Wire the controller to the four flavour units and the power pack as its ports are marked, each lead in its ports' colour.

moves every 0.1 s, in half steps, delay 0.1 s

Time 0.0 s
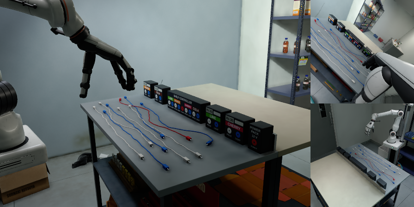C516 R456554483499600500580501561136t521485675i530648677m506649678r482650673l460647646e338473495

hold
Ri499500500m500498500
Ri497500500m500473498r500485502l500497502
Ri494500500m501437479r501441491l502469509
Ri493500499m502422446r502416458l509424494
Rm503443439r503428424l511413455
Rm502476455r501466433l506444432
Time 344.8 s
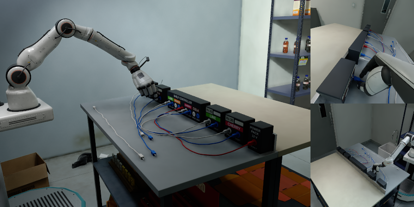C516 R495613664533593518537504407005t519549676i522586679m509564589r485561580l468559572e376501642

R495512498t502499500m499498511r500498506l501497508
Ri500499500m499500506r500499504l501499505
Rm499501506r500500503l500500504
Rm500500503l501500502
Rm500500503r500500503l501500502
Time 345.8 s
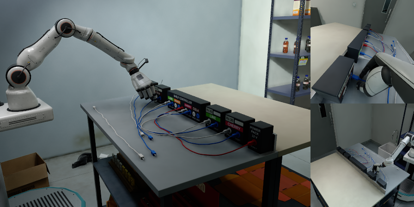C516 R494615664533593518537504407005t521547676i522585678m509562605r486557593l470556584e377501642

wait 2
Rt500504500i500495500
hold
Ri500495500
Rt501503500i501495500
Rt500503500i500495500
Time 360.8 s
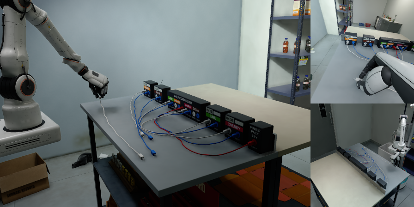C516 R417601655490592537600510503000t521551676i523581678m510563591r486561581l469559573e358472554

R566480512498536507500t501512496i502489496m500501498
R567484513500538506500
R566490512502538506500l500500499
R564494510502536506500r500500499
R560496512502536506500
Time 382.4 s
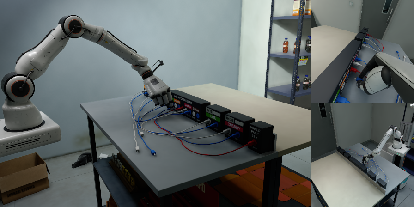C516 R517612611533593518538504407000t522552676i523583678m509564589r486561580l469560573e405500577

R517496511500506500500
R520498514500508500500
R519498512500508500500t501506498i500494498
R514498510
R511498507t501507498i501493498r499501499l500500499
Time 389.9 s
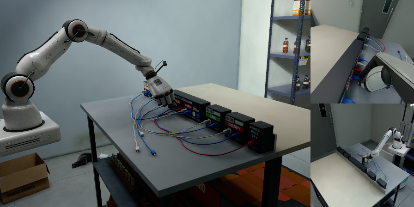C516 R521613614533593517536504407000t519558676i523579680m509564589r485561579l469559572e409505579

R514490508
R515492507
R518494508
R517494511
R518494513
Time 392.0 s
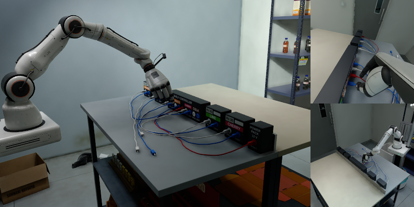C516 R516601608537592512520505402007t521546676i522587678m508562605r486557594l470555585e404499577

R459480453501538502500
R462486455499540503500
R466490455498540501500
R468494454498540501500
R469496456499538503500
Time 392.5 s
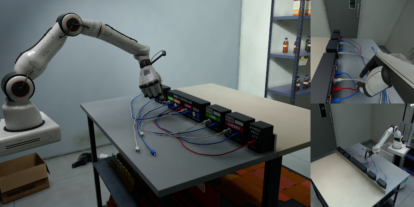C516 R506597595539592498484505401007t521546676i522587678m508562605r486557594l470555585e404498575

R469498458499538503500
R469500458501540502500
R469502458501540502500
R471504457499538503500
R471504457498538501500
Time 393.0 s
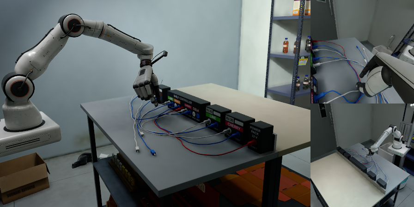C516 R498597584535593485450505413007t521546676i522587678m508562605r486557594l470555585e407499573

R472504455500540500500
R472506455501540502500
R473508457501538502500
R472508455498538501500i501500499
R474508452498538501500
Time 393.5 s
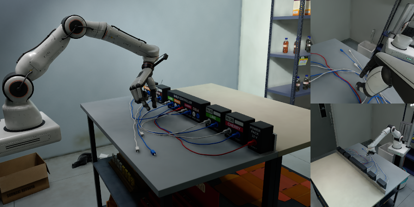C516 R490598571527592473422505437006t521546676i522586678m508562605r486557594l470555585e410501569

R473512450501538502500
R472516448501538502500
R473520446501536502500i499501501
R475524443500536500500
R480528448500530500500
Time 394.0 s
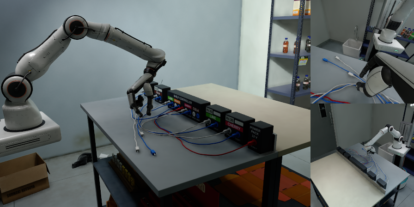C516 R483604557516592465405505468007t521546676i523587678m508562605r486557594l470555585e414501562

R486528456501522502500
R492528467501512502500
R498522477
R498510490
hold
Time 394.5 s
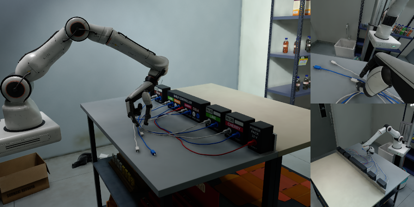C516 R481610549511593464402504479007t521546676i523587678m508562605r486557594l470555585e417503558

hold
hold
R498504490
R499510481
R498518477
R497524475
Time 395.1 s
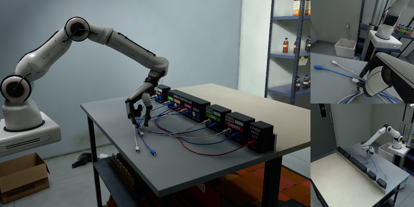C516 R481612547512593464402504479007t521546676i523587678m508562605r486557594l470555585e418503557

R497526482
R498524490
R499518496
R499512496
hold
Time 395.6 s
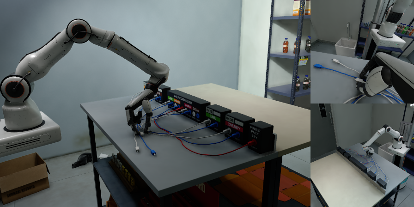C516 R481618543512593464402504479007t521546676i523587678m508562605r486557594l470555585e420505556

R499504498
hold
hold
R499502498t500504500i500495500
hold
Rt500504500i501494500
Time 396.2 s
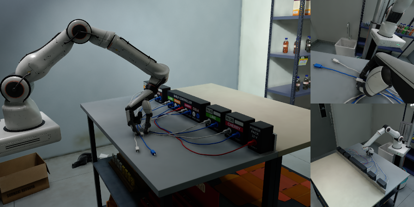C516 R481618543511593464402504479004t522548676i523585678m508562605r486557594l470555585e420505556

Rt500504500i500494500
Rt500499500i500499500
Rt500505499i500494498m500500499r500500499l501500499
R500502500t501511497i502488496m501500495r500500496l501500496
Rt501515496i502485495
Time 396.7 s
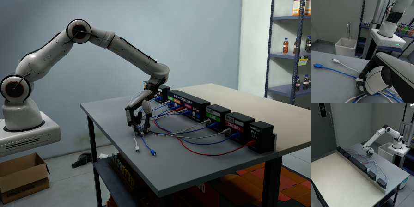C516 R481618543511593464402504479000t522550677i523580678m509562604r486557593l470555583e420505556

R498498501m500500495r500500496l501501496
R498490501m500500496r500500496l501501496
R498480501t501511497i502488497m500500496r500500496
R500462506499494498500t500508498i501492498m500500496r500501496l500501497
R501448515500488500500t500506498i501494498m500500496r500501496l500501497
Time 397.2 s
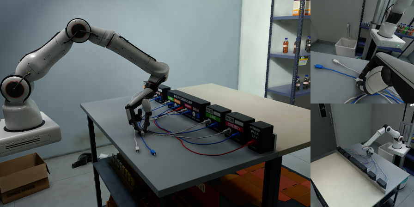C516 R481614544513593464403504477000t521550677i523580679m509562597r486557586l470557577e418503556

R502444529500480500500t501507498i501493497m500500496l500501497
R506448540500472500500t501509497i501492497m500500496r500501497l500501497
R510456550498466501500t501511497i501491497m500501496r500501497
R511464553498464501500t501512497i502490497l500501498
R511474553499464498500t501513496i502488496m500501498r499502498
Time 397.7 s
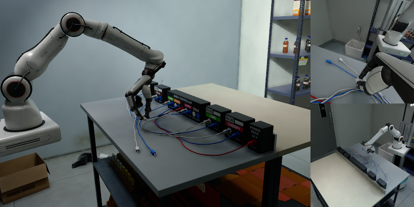C516 R484602554520593469411504454000t521550677i523579678m509563591r486558582l469558574e412498560

R513480551499466498500t501514496i502487496l500501499
R513486551500466500500t501512497i501489497m500500499r499502499
R513490551500464500500t502513496i502487496m500500499r500502499
R512492549499464498500t502512497i502489496
R511492547499466498500t502510497i502490496r500501499
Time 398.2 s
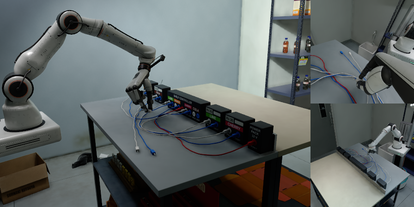C516 R489598570531593478434504425000t521551677i523579679m509564589r486561580l469560572e405495568

R511494547500466500500t502512496i502489496
R513496546502464499500t501511497i501490497
R513498546502464499500t501512497i501489497
R512498544499464498500t501511497i501490497
R514500544499464498500t502509497i502491497
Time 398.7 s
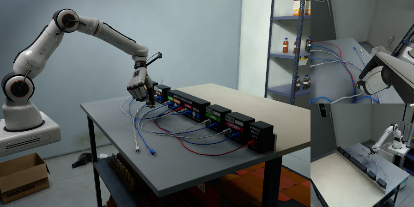C516 R493598583536593488459504409000t521550677i523579679m509564589r486561580l469559572e401494571

R515502546502464499500t502511497i502490497
R517504547502464499500t502512496i502489496
R517506547502464499500t502514496i502488496
R517506547500464500500
R520508548500464500500
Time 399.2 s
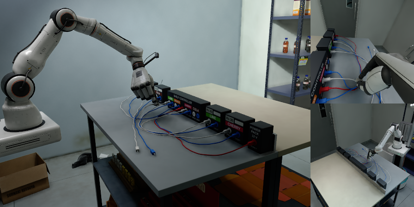C516 R498599596537593501493504400000t521550677i524579678m509564589r486561580l469559572e398493574

R523512549501466497500
R525516550501466497500
R530522551502464499500
R533526548502466499500
R532530541502474499500
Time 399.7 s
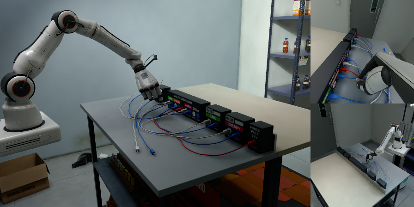C516 R506605613534593514529504404000t521550677i524579678m509564589r486561580l469559572e399496577

R531530531502480499500
R524524519
R516518509
R507508502501500497500t503512496i501490496
Rt502508498i500493498
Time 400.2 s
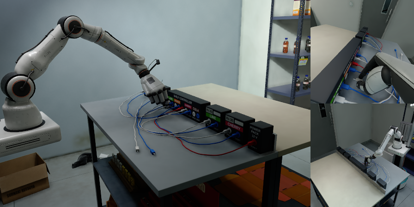C516 R512612618533593517537504407000t521550677i524579678m509564589r486561580l469559572e403500580

Rt502507498i500495498m500500501r500500501l501500501
Rm500499502l501499501
R502500499r500499502l501499502
R510498503m500499502
R517498506
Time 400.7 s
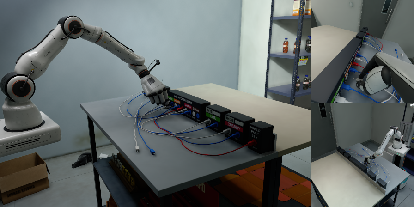C516 R513612619533593517537504407000t522551677i523580678m509563591r486560582l469559574e404501581

R522496509
R523496511
R516496509
R510498505i501493498
R508498504
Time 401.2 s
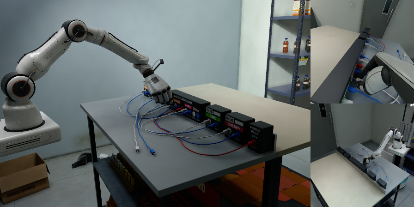C516 R518611621533593517537504407000t522551677i523580678m509563592r486560582l469559574e407505582

R505500502502500499500
R504498500
R504496500
Rt501508498i501491498m500501499
Rt502507498i501492498
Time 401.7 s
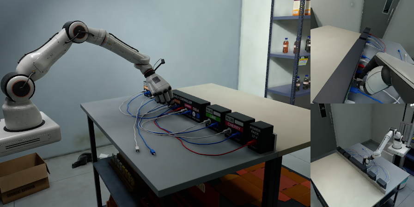C516 R519611622533593518537505407000t521551677i523580678m509563592r486560582l469559574e408506582

Rt502508498i501491497r499501499l500500499
Rt502510498i501490497m500500499r499501498
Rt502513497i502488496
R500498500t503519494i503483494
R503498501t503520493i503481492m500500499l500501499
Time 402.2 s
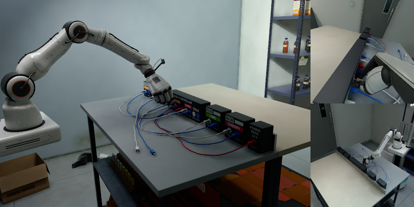C516 R519611622533593518537505407000t521551677i523580679m509563590r485560580l469559573e408506582

R503500503t504520493i504480492r500501499
R504500505
R506500504i503480493
R507500506
R507500508
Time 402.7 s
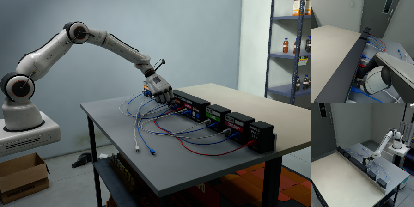C516 R520612622533593518537505407000t520552676i523580679m509563590r485561580l468560572e408508583

R509502507
R508502505
R508500505
R508500505
hold
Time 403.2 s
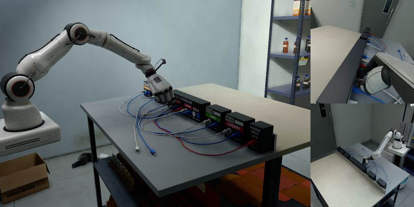C516 R520612623533593517536504407000t519553676i523580679m509563590r485561580l468560572e409509583

hold
R503500501t503509498i502489497
R499498498t501500500i500499500
R499500498t500499500i500501500
R497500499500500500500t500499500i500502500
R490500495t500498499i500502499
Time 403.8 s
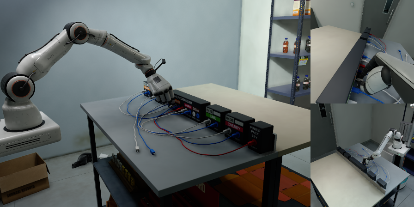C516 R520612623533593518537505407001t519551677i522582679m509563590r485561580l468560572e408508583

R482502492t500498500i500503500
R479502489t499496500i499504500
R479500489500498500500i499503500
R485506493t500499500m500500503r500498503l501498503
R492512495t502501500m500500506r500499505l500499505
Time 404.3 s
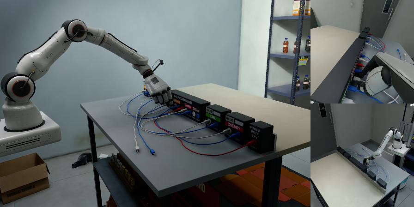C516 R516612621533593518538504407007t519547676i522586679m510564590r485561580l468560572e406504582

R497510497t502501500i500499500m500499505r501495507l500498506
Rm499499510r500498508l501499503
Rr500499507l502497505
Rm499501506l502498504
Rt501502500i501496499m500500505r500500504l501499506
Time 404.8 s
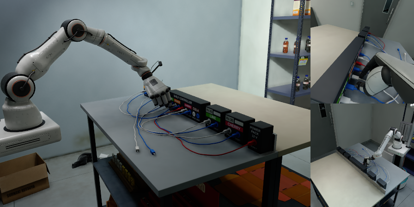C516 R515614620533593518538504407005t521548676i522585679m509562601r486557591l470556580e406504582

Rt501504500i501493500
Rt500504500
Rt500504500i500495500
Rt500504500i501494499
Rt500504500i501494500
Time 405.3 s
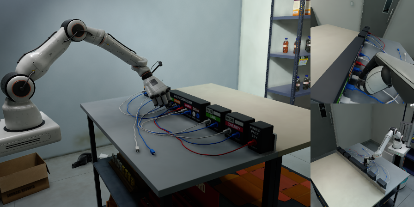C516 R515614620533593518538504407000t521552676i523579679m509562605r486557594l470556585e406504582

Rt500501500i500499500
Rt500506498i501492497m500500499r500500499l500500499
Rt501514496i502486495m500500495r500500496l500500496
Rt501519494i503480493l501500496
Rm500500495r500500496l501501496
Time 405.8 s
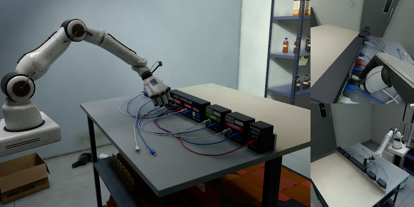C516 R515614620533593518538504407000t521554676i523576678m509562602r486557591l470556582e406504582

Rt502518494m500500496r500500496l501501496
Rm500500496r500500496
Rm500500496r500501496l501501497
Rm500500496r500501496l500501497
Rm500500496r500501496l500501497
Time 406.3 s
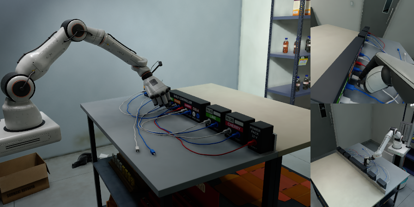C516 R515614620533593518538504407000t521555677i523575679m509562596r486558585l470557577e406504582

R500496500m500500496r500501496l500501497
R503494501m500501496l500501497
R505494502t502519493i504480492m500501497r499502498
R506492504m500502498r499502498l500501499
R508492505
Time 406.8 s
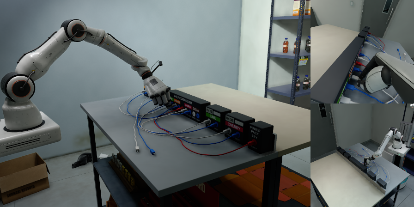C516 R515614621533593518537504407000t521555676i524576679m509563590r486559581l469559573e406505582

R512492508r500502499
R512492510
R513492512
R514492514
R514492516
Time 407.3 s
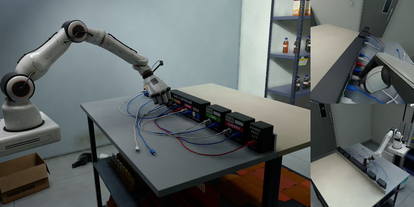C516 R516613621532593517537504407000t521557676i524577679m509564589r486561580l469559572e407506583

R512490510
R514488508
R516490509
R516492509
R517492511
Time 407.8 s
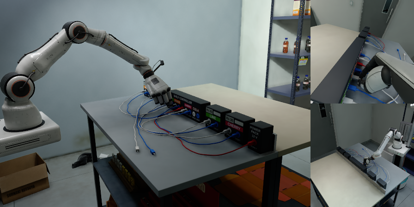C516 R517613621532593517536504407000t520557676i524578679m509564589r486561580l469559572e408507583

R516492515
R517490517
R517490517
R519490516
R520490514
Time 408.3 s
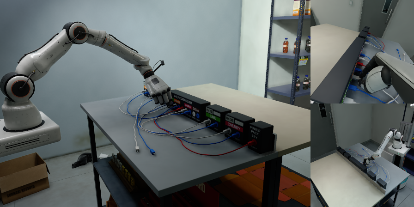C516 R517613622532593516536504407000t519558675i523578679m509564590r486561580l469559572e408508583

hold
hold
R508494505t503514495i503479492m500499501r499500500
R499498498t503504498i501491496m500500503r500498505l502497503
R497498497t502493501i499504499m500499508r500495508l501497508
Rt501490501i499509499m500499509r500498507l501497511
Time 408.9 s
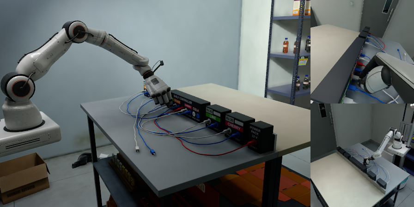C516 R517614621533593518537504407000t521556675i523578678m509564593r486559584l470557576e407506583

R500496500t501489501i499510499r500499504
R500494500t500493501i499509500m500500503r500500503
R505482502i499503501m500500503r500500503l500500502
R510466503500502500500i500500501m500500503r500500503
R499456485500506500500t501496501i500498500m500500503r500500503
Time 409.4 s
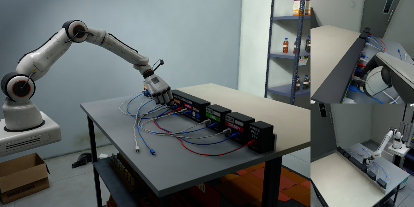C516 R518610622533593518537504407007t521547677i522587678m509563602r486558591l469556585e407505582

R486454463500512500500m499500503r500500503
R475458433500522500500t501500500
R470462413500532500500t500501500m500499502r500500501
R471470404500536500500
R473480405500538500500
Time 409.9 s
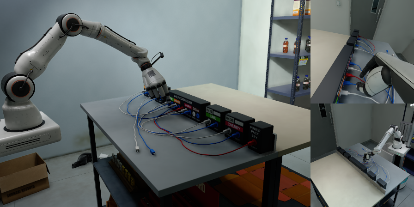C516 R513600606537592511519505402007t522546677i522587678m509562605r486557593l469556585e403498577

R475488409499540503500
R477490410499540503500
R479494414499540503500
R479496416498540501500
R480498418498540501500
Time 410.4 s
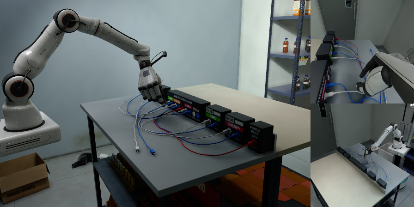C516 R506597580538592497479505402007t521546677i522587678m509562605r486557594l469556585e403494569

R483500419498540501500
R483500421499540503500
R483502421501540502500
R483502421500540500500
R485504420498538501500
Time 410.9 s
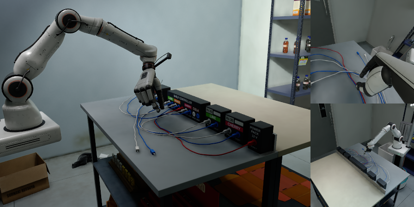C516 R501597558534593484445505416007t521546677i522587678m509562605r486557594l469556585e407494562

R484506418498538501500
R484506418498540501500
R486508416500540500500
R485508414500538500500
R485512409501538502500
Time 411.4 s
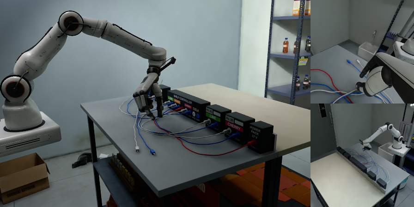C516 R497599535526593472419505441007t521546677i522587678m509562605r486557594l469556585e413497554

R486514405501538502500
R487520402498536501500
R488524404498532501500
R491528418500526500500
R494528434500518500500
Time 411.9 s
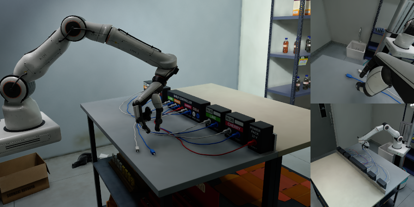C516 R493605510515593466405504470007t521546677i522587678m509562605r486557594l469556585e420503542

R497524458497510499500
R500518477
R498510490
hold
hold
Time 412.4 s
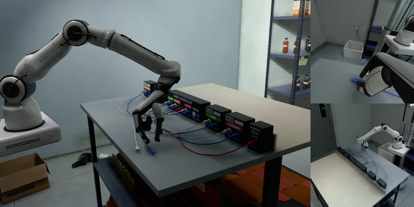C516 R493610503513593465403504474007t521546677i522587678m509562605r486557594l469556585e423506539

hold
hold
hold
R496498501
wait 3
R497504493
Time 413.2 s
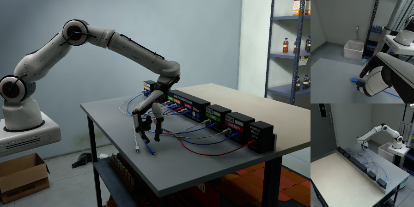C516 R493610503514592464403504474007t521546677i522587678m509562605r486557594l469556585e422506539

R497510486
R497520480
R499524479
R497526482
R498524490500498500500
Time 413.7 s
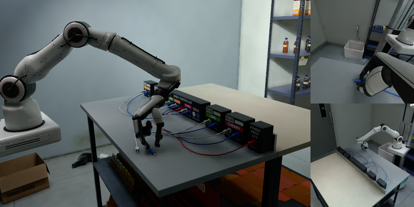C516 R493616498513593464403504474007t521546677i522587678m509562605r486557594l469556585e424508537

R499518496
R497510499
R496504500
hold
R498502501
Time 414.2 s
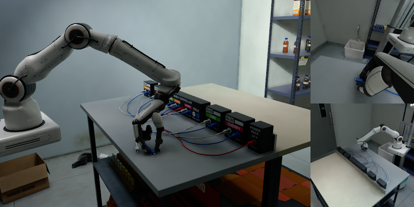C516 R493619498514592464404504474006t521546677i522585678m509562605r486557594l469556585e425509537

hold
Rt500504500i500499501
Rt500506500i500497501
R500500500i500496501
Rt500506500i501494500
Rt500503499i501497499
Rt500505498i501493498m500500499r500500499l501500499
